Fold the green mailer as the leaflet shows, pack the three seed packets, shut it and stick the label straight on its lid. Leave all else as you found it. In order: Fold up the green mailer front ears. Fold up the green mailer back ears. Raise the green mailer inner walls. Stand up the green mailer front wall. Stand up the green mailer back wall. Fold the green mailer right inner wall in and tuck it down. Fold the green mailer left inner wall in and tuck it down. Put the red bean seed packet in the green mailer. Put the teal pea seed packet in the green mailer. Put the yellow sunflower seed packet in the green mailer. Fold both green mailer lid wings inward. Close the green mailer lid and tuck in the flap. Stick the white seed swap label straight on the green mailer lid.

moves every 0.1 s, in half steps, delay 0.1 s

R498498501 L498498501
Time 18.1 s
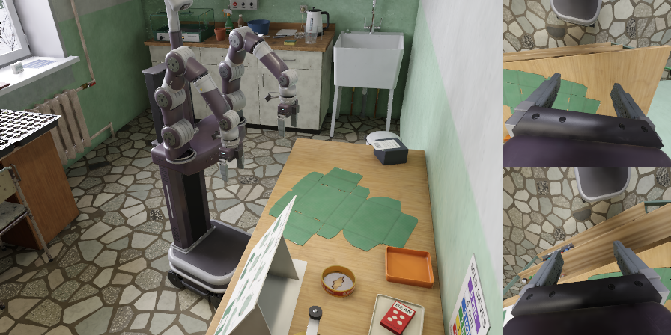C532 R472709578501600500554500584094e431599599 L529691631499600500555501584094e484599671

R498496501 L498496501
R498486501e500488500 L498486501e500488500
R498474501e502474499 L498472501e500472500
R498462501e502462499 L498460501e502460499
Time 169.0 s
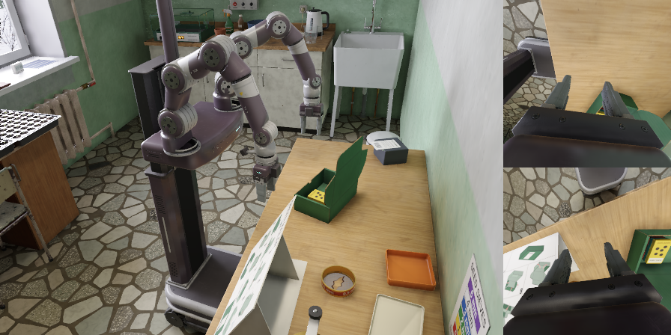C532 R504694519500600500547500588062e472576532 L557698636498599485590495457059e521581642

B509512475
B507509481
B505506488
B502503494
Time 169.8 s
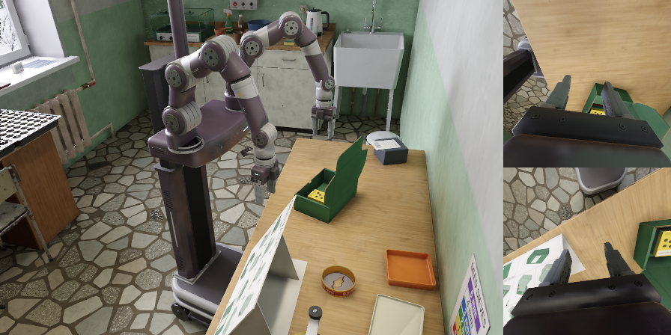C532 R503694516500600500555500584062e473576533 L566698629497599485586495450059e531581637

hold
R517498506499482498500 L498476460498502492500
R536498512501462497500 L497454420496504484505
R541498512501456497500 L496446402496504480500
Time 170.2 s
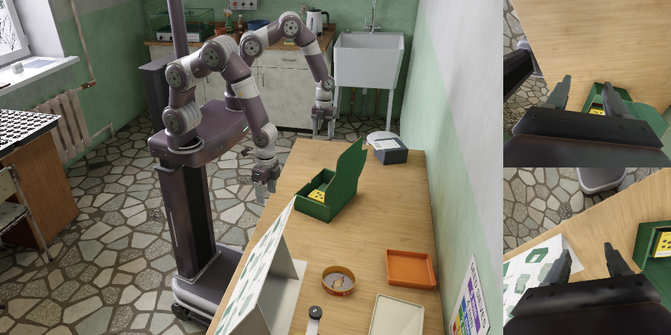C532 R505693517500600500550500586062e474577533 L566697625499599485586493449059e530580636

R541496512500456496500 L496446402494504481504
R542496514500456496500 L497444403494506481500
R544496514500456496500 L499444402494506481504
R544496514500456496500 L498444401494504481500
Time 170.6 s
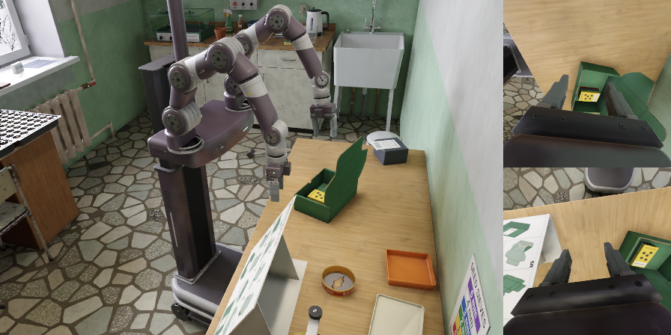C532 R515693519502600500519500598062e478578535 L566685605513598482582479447067e519572626

R545496512500456496500 L498442401494504481504
R543498508500456496500 L499444402492506482500
R545498503501456497500 L501442402492506482504
R546498497501456497500 L512442402494504485500
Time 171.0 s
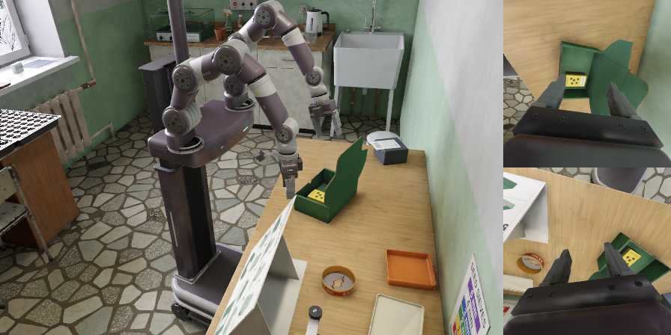C532 R525693522504600501486500599062e482581536 L566674584526594478576466445075e511567620

R545498491501456497500 L523442405494502489500
R549498485503456496500 L531444407496500493500
R549498482501456497500 L539448413495500496500
R549498482501456497500 L548458412495500496500
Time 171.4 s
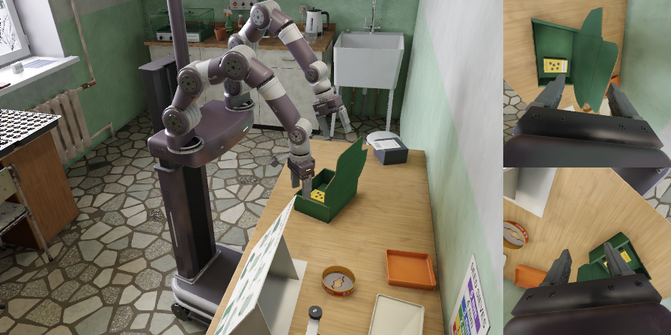C532 R535693520505600503454499589062e487585535 L571663564533591475572458445079e509567613

R550498484501456497500 L555468413495500496500
R554498491501458497500 L560480414495502496500
R557502503501462497500 L562496418495500496500
R553506526499476498500 L548530437497500495500
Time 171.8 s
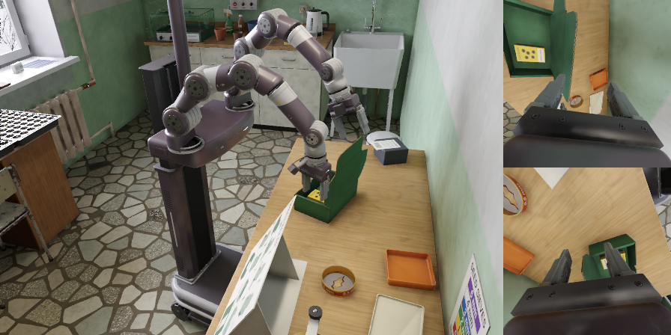C532 R547692517504600505428499569062e493592532 L582656545535590473571456446079e516573604

R544506542499490498500 L531558460
R523502533 L512544484
R506498515 L502516499496500497500
hold
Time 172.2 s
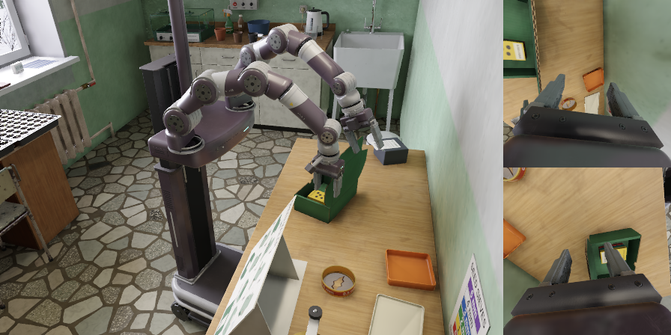C532 R556694522504600506421500561062e499597535 L590665535537589472571454446079e522583596

hold
hold
hold
R500500500 L500498500
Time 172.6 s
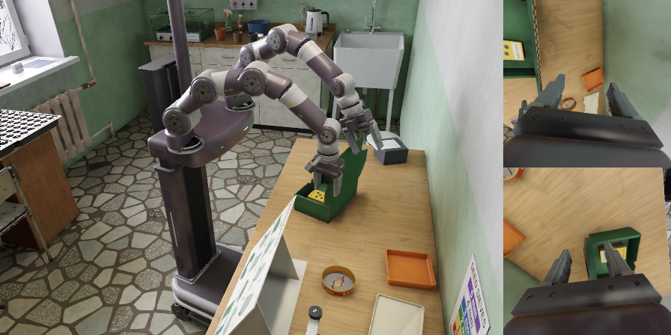C532 R556694523504600506421500561062e499597536 L590665535537588471570453447079e523583596

L501498502
hold
hold
hold
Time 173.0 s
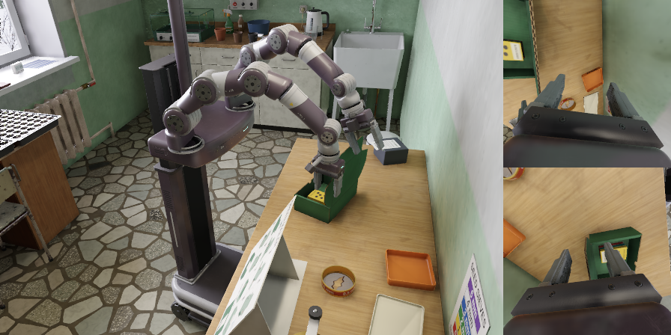C532 R556694523504600506421500561062e499597535 L590665535537588471570453447079e523583596

R495498503498500496500 L482500512
R492498507494500494468 L467504523501500502500
R488498511494500494500 L460502527
R490496510494500494460 L462504526501500502500
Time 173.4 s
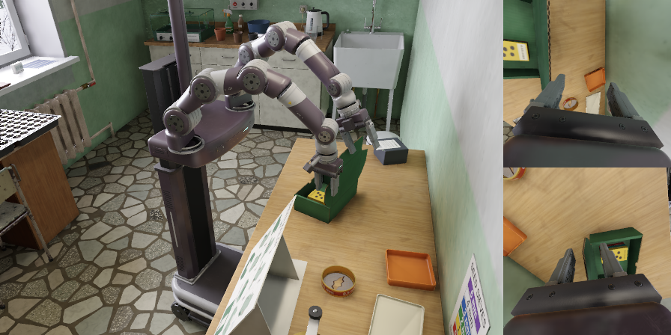C532 R555694523507600503421504561033e498596536 L586666538537589472571454446079e521581597

R493498504497500495470 L477502517
hold
hold
R498498501 L495502503503500501500
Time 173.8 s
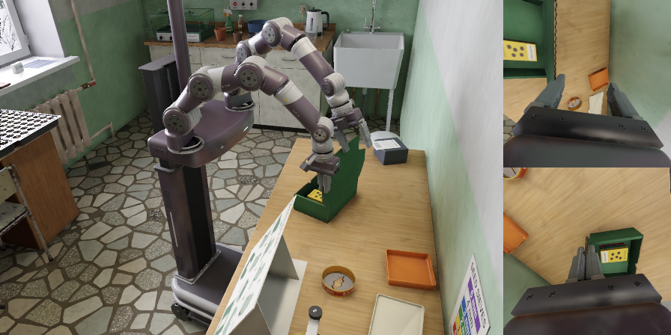C532 R555694524510599502421507561006e496594537 L582666541536589472571454446079e518578599

L474512519506500506500
L455526534509500511500
L454542541510500515500
L463556541514500517500
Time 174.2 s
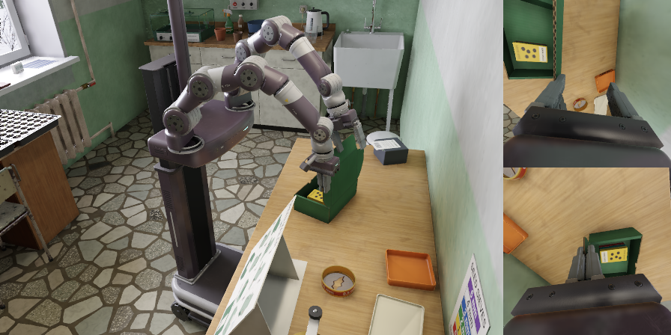C532 R554694525510599502421507561006e496593538 L577669545532592476573460444078e517577600

L484566541517500523503
L503572542520502523500
L519570542518502520500
L525566541514502513495
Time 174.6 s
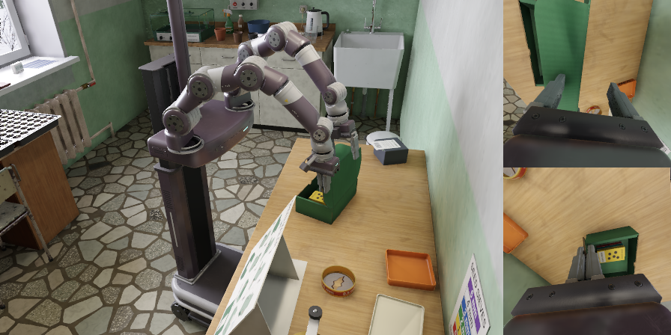C532 R554694524510599502421507560006e496594538 L574682552516598487578479441080e522582598

L522558536509502509500
L516550530506500506478
L506538519504500503500
R496498502500504500500 L499526510503500501469
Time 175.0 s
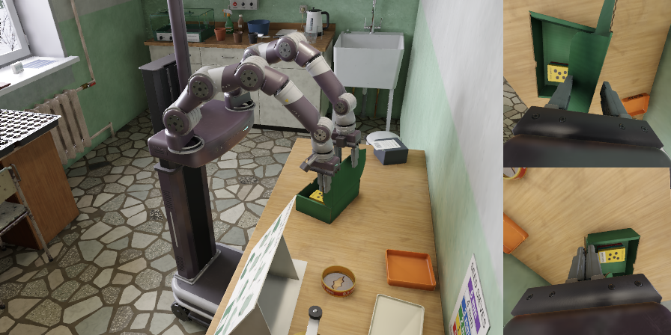C532 R555694524510599502421507561006e496594538 L578693559508599493579489440053e530591597

R490498508500526500500 L497514504
R484498516502550499500
R481498520504562498500
R485498522504564498500
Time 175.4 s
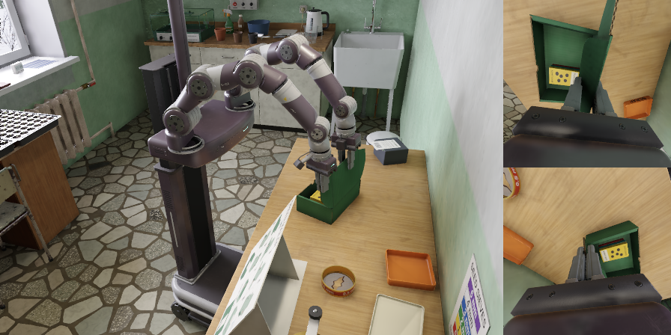C532 R553694526512599500438507578006e495592539 L578695560508599494579490440023e531593597

R487498523504564500500
R491498525504566500500
R494498526504564498500
R497498527505564497500
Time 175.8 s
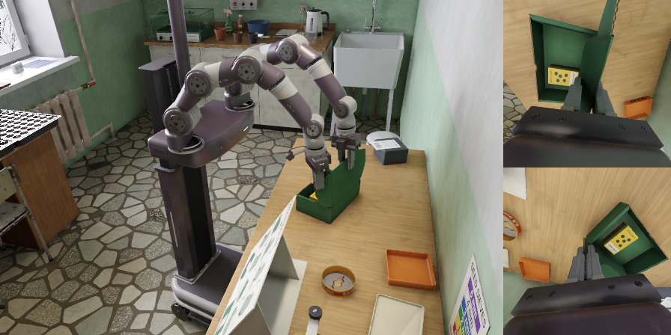C532 R550695531512599497482506598006e494590542 L578695560508599494579490440024e531593597

R499498528505564497500
R504498528504564498500
R506498527504564498500
R509498525503564496500
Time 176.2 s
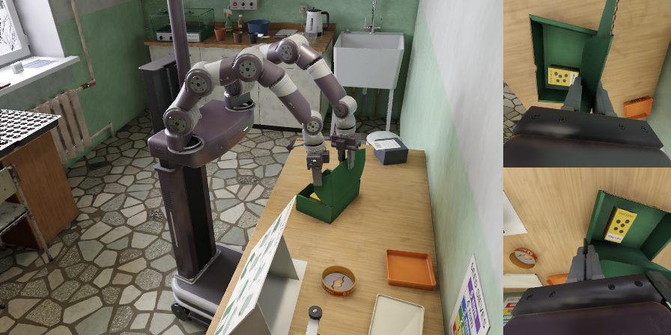C532 R550695536512599494529503596006e494589546 L578695560508599494579490440023e531593597

R512498525503564496500
R514498522503560496500
R510496515503538496500
hold
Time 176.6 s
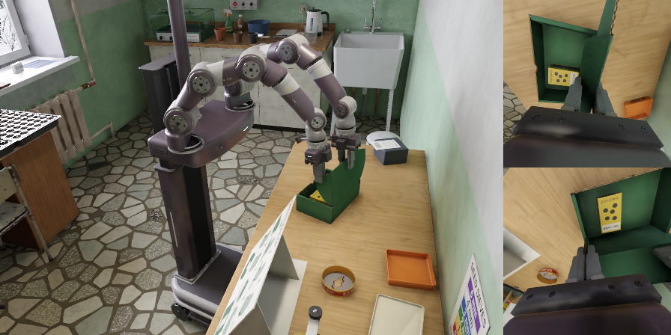C532 R553695541510599491567500574006e496591550 L578695560508599494579490440023e531593597

hold
hold
L494502501499500498500
R498496501500500500500 L495502503496500497523
L493502504495500496500
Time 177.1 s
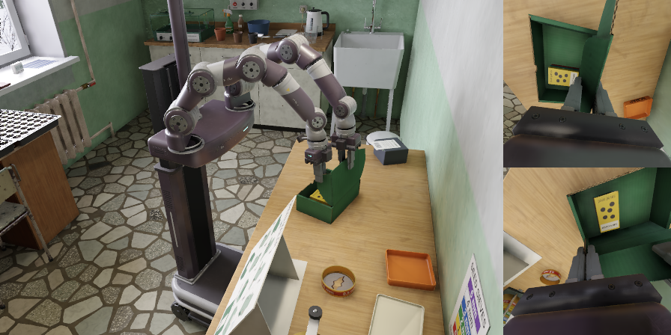C532 R553695541511599491569499572006e496591550 L578695560509599494579489440023e531592597

R498498501 L495500503497500495530
L495500503497502495500
L500500509498500496524
L522498536499500498500
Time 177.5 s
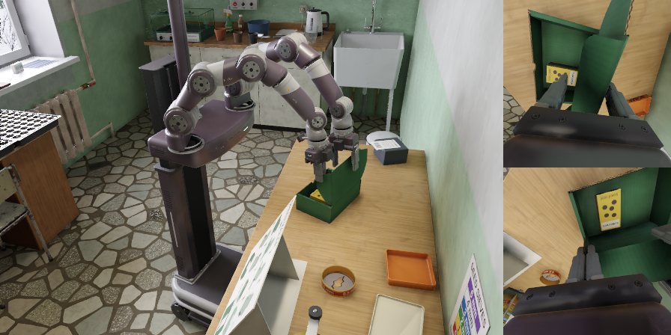C532 R553695541511599491569499572006e496591550 L577696560512599491578486440071e530591598

L546498564
L557498578
L560498579
L556496565497500504500
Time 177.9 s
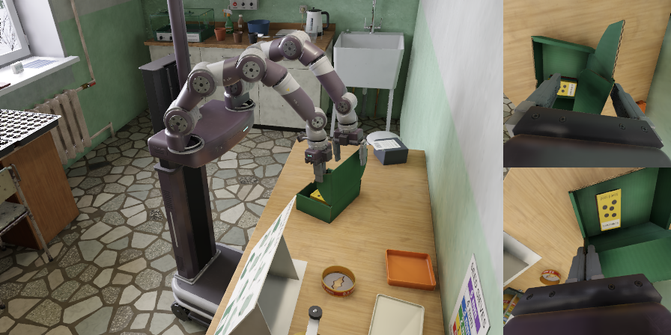C532 R553695541511599491569499573006e496591550 L586696572512599491578485440094e535591604

L550496550497500506474
L544496535498500508500
L536496524498502508460
L520498512497502504472
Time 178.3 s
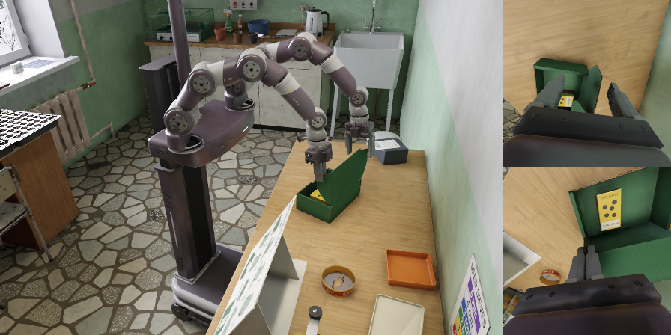C532 R553695541511599491569499572006e496591550 L597696583507599488579487440068e542595611

hold
L497496499
L497496499500498500480
hold
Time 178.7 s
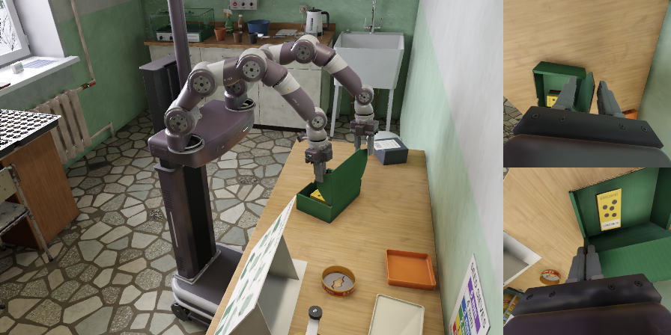C532 R553695541511599491569499573006e496591550 L600696584505599487578488439040e544597613

L497498499500500500480
hold
hold
hold
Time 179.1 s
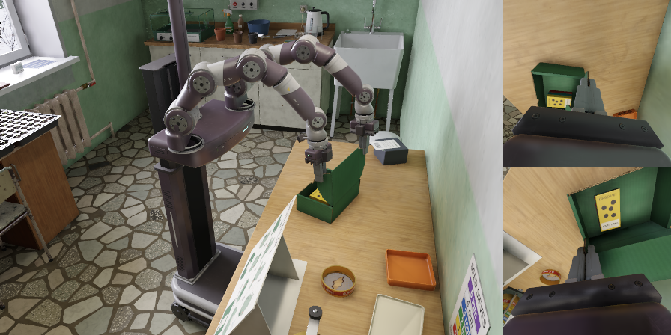C532 R553695541511599491569499573006e496591550 L600696585505599487579488440003e544598613

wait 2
L496500500499496498500
L487500505497474499500
L478502510495450503500
L471502509493438504500
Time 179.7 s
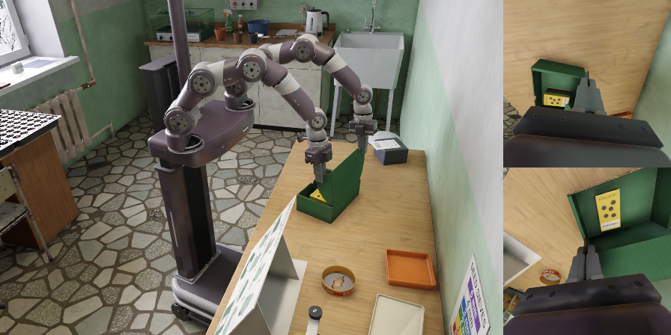C532 R553695541511599491569499572006e496591550 L599696585506599487586488451002e543597613

L470502507493436504500
L468502504493436504500
L468502499494436506500
L469502497494436506500
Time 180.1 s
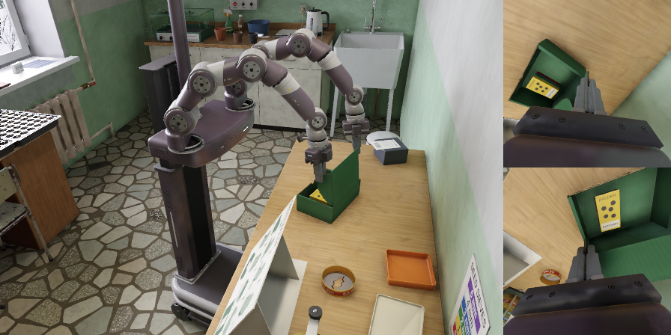C532 R553695541510599491569499572006e496591550 L593696587510599486599490495002e540592614

L467502493493436504500
L467502491493436504500
L470502487494436506500
L471500484494436506500
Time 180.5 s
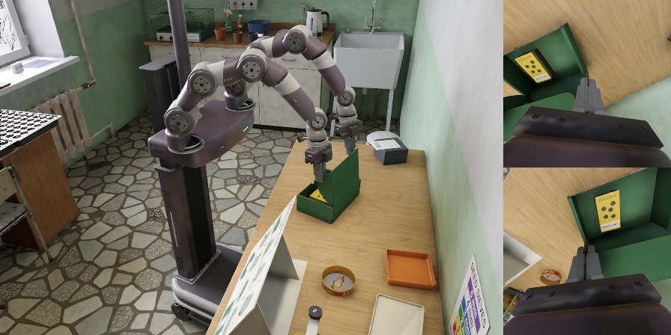C532 R553695541510599491569500572006e496591550 L587697586513598486590494542002e537589613

L474500482493436504500
L475500480493438504500
R497498504 L478502480494442506500
R484508513501500502500 L473512497503464510500
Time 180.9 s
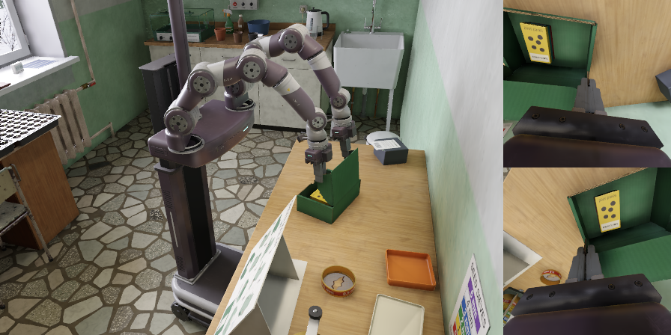C532 R553695541510599491569500572006e496591550 L583697582515598488561500579002e534587610

R472518524505500504500 L467522514509486513500
R465526528 L462532526509496513500
R464532526502500504500 L463538527
R468536525 L467542523
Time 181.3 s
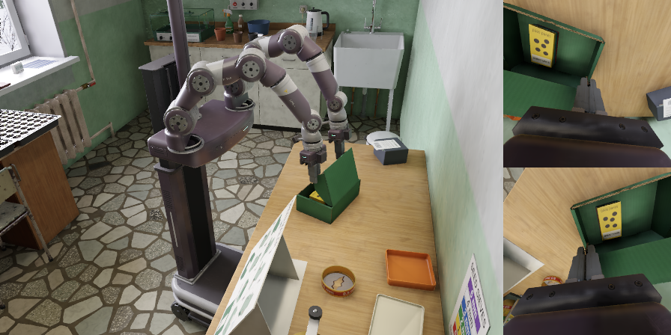C532 R548699546509599493569499572007e495591552 L577701585510599492552501585003e533587609

R472536520 L470542521
R476540518 L473544517
R479538516 L476544515
R485524510 L484530509
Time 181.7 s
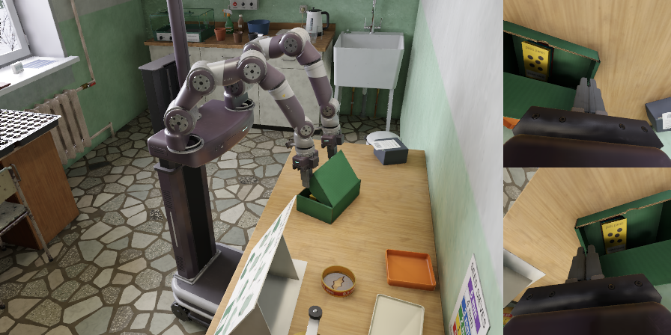C532 R542707550508599493569499572007e496594554 L571709589510599493552501585004e534590609

hold
hold
L495502498503502501500
hold
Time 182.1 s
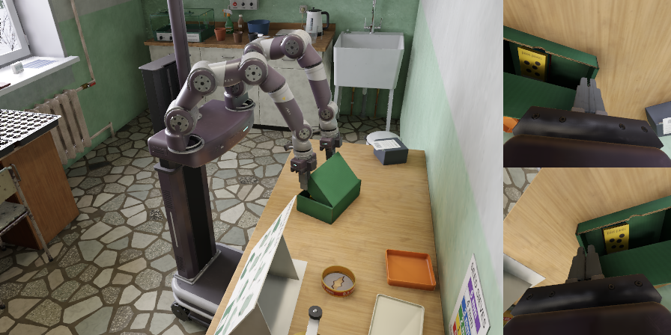C532 R541709551508599493569500572006e496596555 L570711590509599493552501586004e535592609

hold
L495502498503500501527
hold
hold
hold
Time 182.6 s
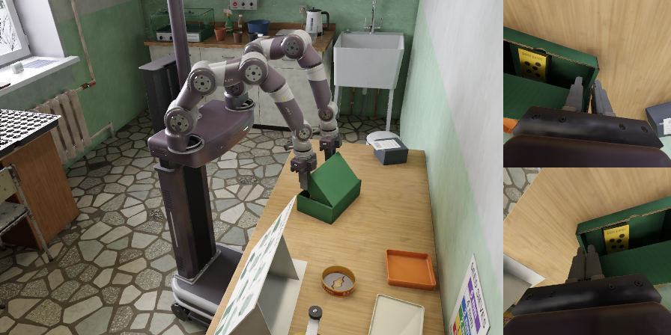C532 R541709551508599493569500572006e496595555 L570712590509599494552501585031e535592609

L496492502
L492458507
L489418509
L488400507502506499500
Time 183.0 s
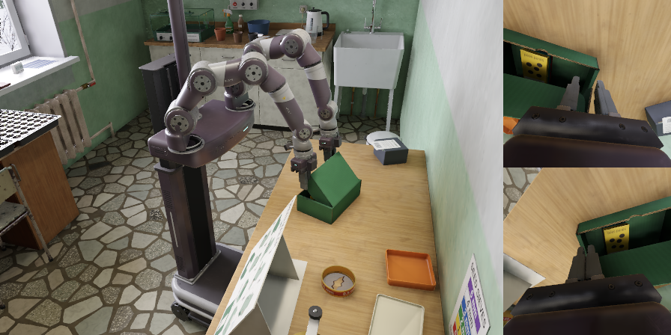C532 R541709551508599493569500572006e496595555 L569708590509599494552500585030e534589610

L491404500503514501509
L493432488503532501500
L494464476505552502511
L494486473505562502500
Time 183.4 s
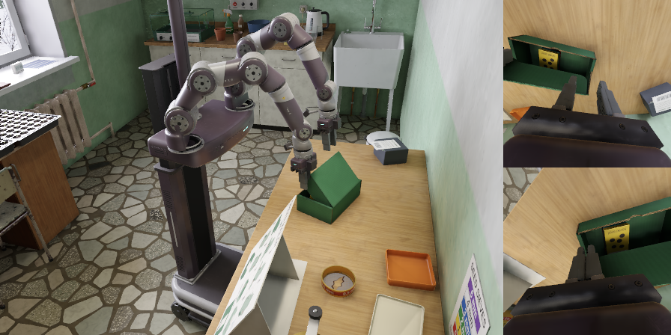C532 R541709551508599493569500572006e496595555 L568690590509599494562499578039e524577614

L494494472505564502505
L494498472504562500500
L494498472504562500505
L494498473505564502500
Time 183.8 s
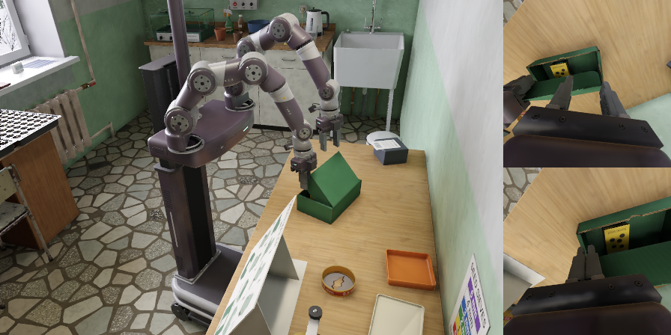C532 R541709551508599493569500572006e496595555 L567688584505600495591498542051e524578611

L493500474505562502505
L493500474503562501500
L494500473503564501505
L494500473504562500500
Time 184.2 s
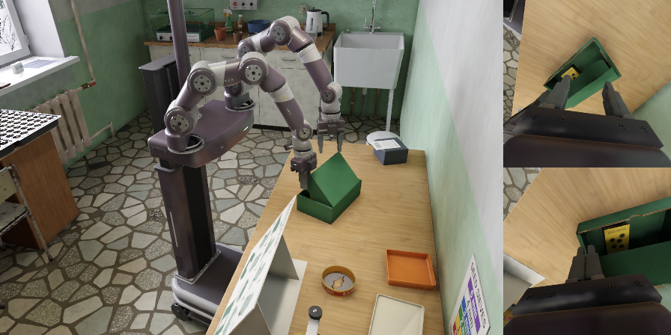C532 R541709551508599493569500572006e496595555 L566689578502600496600498496061e525579607

L494504473504562500505
L495518475504560500500
L495534475504556500504
L499562482503536501500
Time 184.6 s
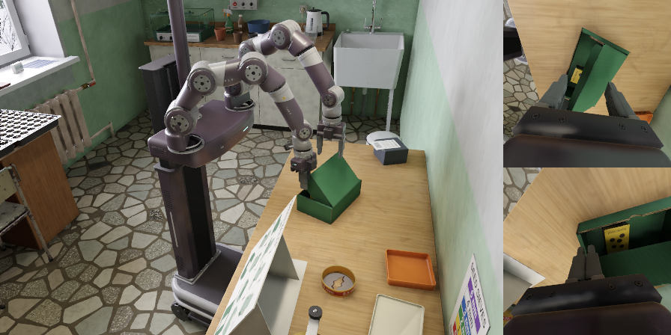C532 R541709551508599493569500572006e496595555 L565691573500600499588499452071e525583603

L506578490500512500490
L504556495
L500520500
hold
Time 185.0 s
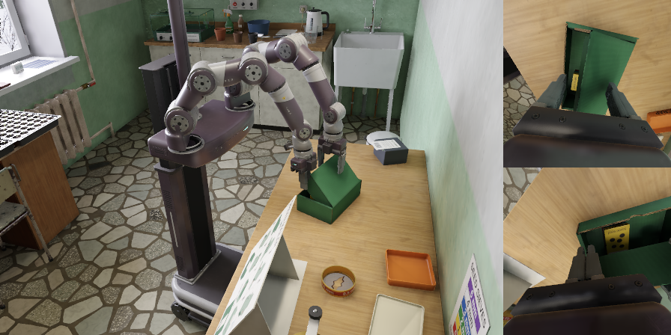C532 R541709551508599493569500572006e496595555 L566704570499600500578501438075e530592598

hold
hold
hold
hold
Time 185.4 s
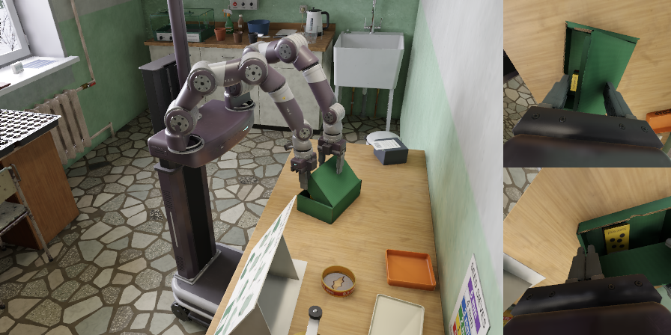C532 R541709551508599493569500572006e496595555 L566704570500600500579500438065e530592598

hold
hold
L497496499
hold
L496498500
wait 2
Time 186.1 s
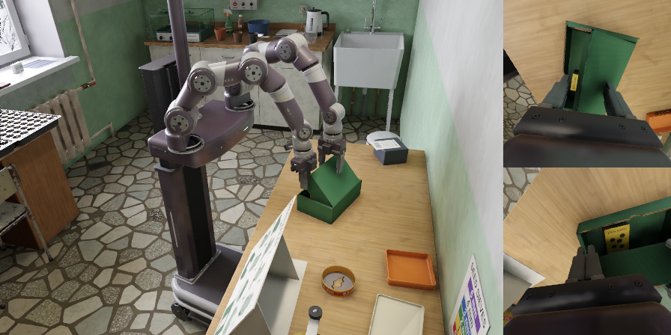C532 R541709551508599493569500572006e496595555 L565704570500600500579500438065e530592598

L504502498
L505504497500502500490
L504502498
L500500500
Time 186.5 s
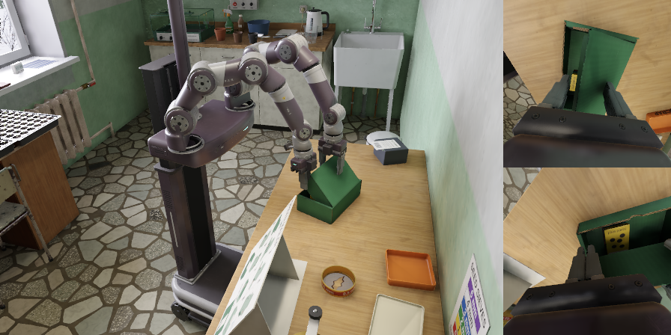C532 R541709551508599493569500572006e496595555 L566705570500600500578500438060e531593597

hold
R498500501500500500524
hold
hold
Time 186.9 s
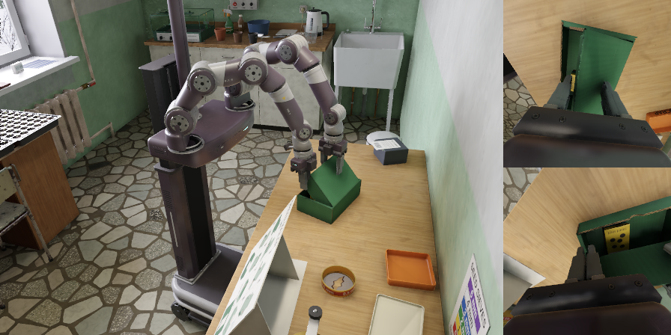C532 R541709551507599493569500572023e496595555 L566705570500600500578500438055e531593597

hold
R498492501
R488462507
R472430511
